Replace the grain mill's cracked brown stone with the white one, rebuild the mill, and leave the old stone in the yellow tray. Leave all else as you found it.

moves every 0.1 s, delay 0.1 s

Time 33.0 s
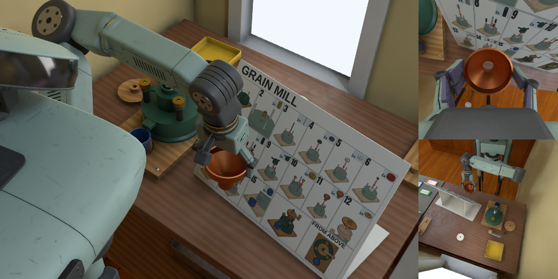C546 R510703431511598519586501448091e432650475

R521528453499505500500e563506498
R519530458500504499500e560510495
R516531465500503499500e554519496
R511529478e537520498
R505525490499501500500e517513500
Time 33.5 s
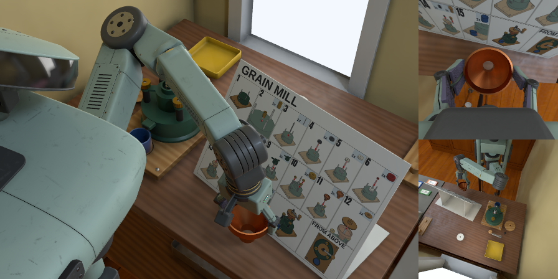C546 R520718409512598518582500443091e464656475

R501517498
R499511500
R500506500
R500503501500500500514
hold
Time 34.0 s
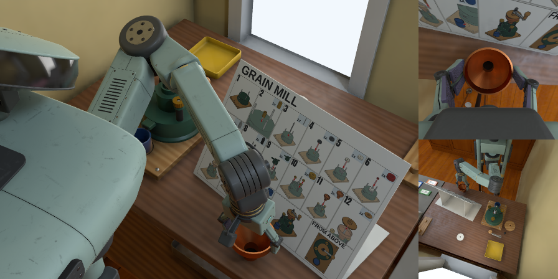C546 R521727406512598517581500442091e469660475

hold
hold
hold
hold
R500493500
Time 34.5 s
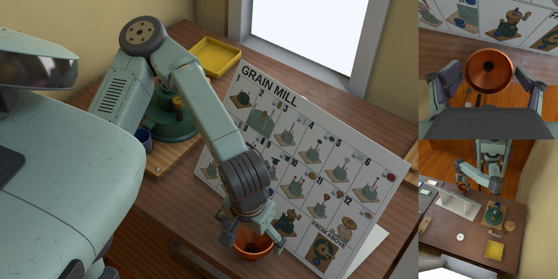C546 R521727406512598517581500442105e469660475

R500485500500500500460
R499474502500500500460
R498465507500501500460
R494462520499502501460
R489466534498502501460
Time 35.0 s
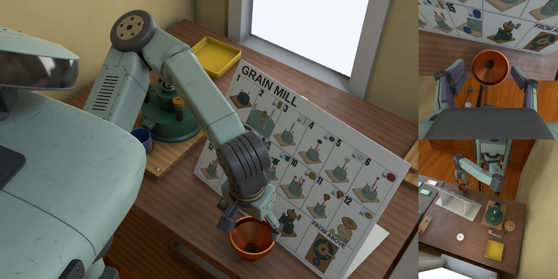C546 R520715408513598517581500441087e466657474

R485476546498502502460
R483487552498503502464e441514511
R482493556498503503500e438511506
R481494556498503502500e441510501
R481494557498503502500e443503495
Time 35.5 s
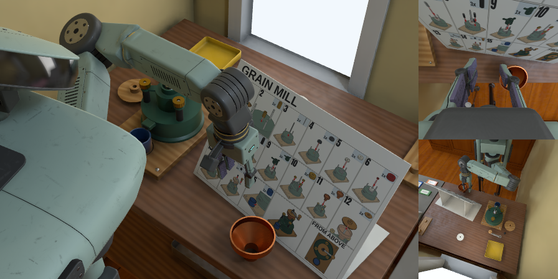C546 R512706433510599512578499437042e439662480

R482494555499504502500e451500492
R482494557499504503500e455494488
R482494556498504502500e464498489
R482494556498503502500e471501491
R481494556498503502500e475494489
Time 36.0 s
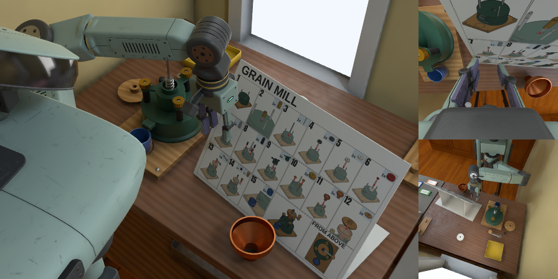C546 R503703461508599507573499432038e414663476

R482494555499503503500e482493491
R482493555499503503500e489499495
R482494556499503502500e495505499
R483495555499503502500
R482494555499504502500
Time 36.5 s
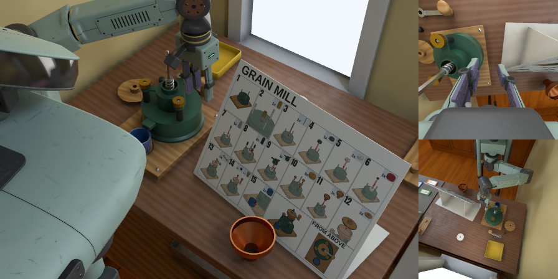C546 R494699490504600502569499428038e406663473

R483495553499504503500e505493500
R485500548499503503500e507487499
R489506539500502502500e506492500
R493517525
R497525512
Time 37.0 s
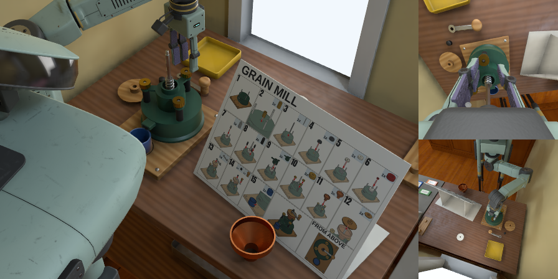C546 R486699514501600499566499424038e408661473

R500524503
R501517500
R501509499
hold
hold
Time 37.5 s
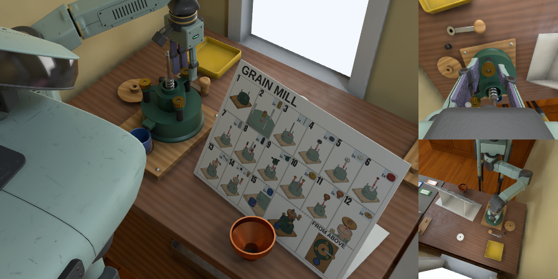C546 R486708515501600500566500424038e407665474

R501500500500500500479
hold
R500500500
hold
hold
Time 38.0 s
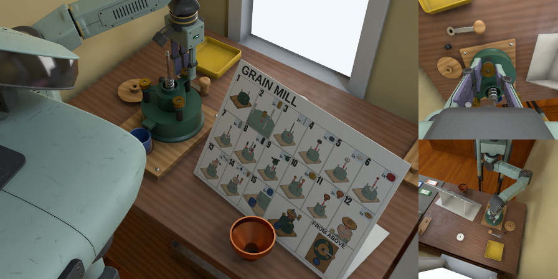C546 R486708515501600500566500424027e407665474

hold
hold
hold
hold
hold
R500500500500476501500
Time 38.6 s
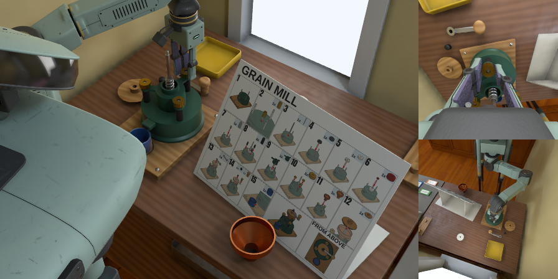C546 R486708515501600500565500424026e407665474

R500500500500452501500
R500499500500438500500
R500499500500438500500
R500499500500437500500
R500499500500438500500
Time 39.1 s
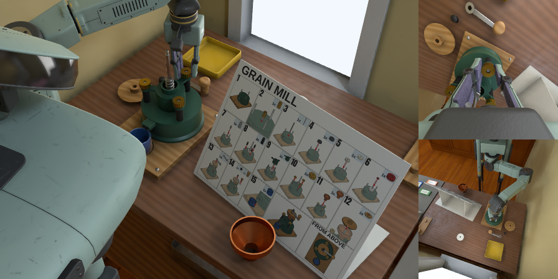C546 R486708515500600500599500490026e407661473

R500499500500439500500
R500499500500439500500
R501499500500437500500e501494498
R501499500500437500500
R501499500500438500500e501499500
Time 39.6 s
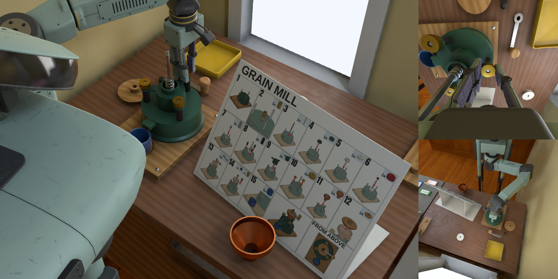C546 R485708515500600500556500583026e407655471

R501499500500438499500e500502501
R501499500500438499500
R501499500500438499500e500503501
R501499501500438500500
R501499501500439500500e501502501
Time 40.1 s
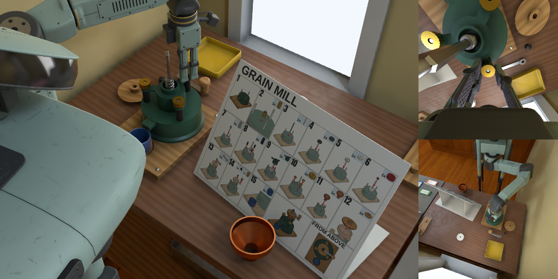C546 R485708515500600500452500587026e407655470

R501499501500438500500e500501501
R501499501501438500500
R501499501501439500500e500500500
R501499501501439500500
R501499501500437500500e500505502
